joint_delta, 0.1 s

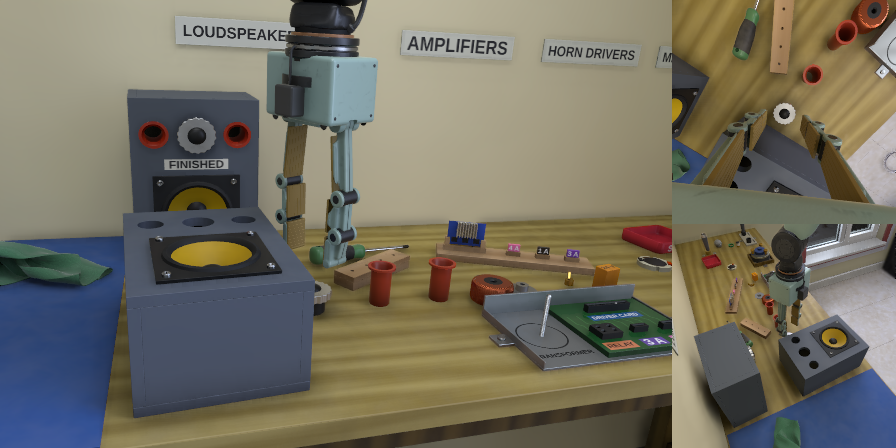R joints 45 42 110 0 28 -165, 551 -518 106, 1 0 -100, -87 -49 -1, 68. Torso joints 157. Camera -162 -335 369, 91 -27 -31, -27 -96 5

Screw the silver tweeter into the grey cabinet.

R499511495496501505501
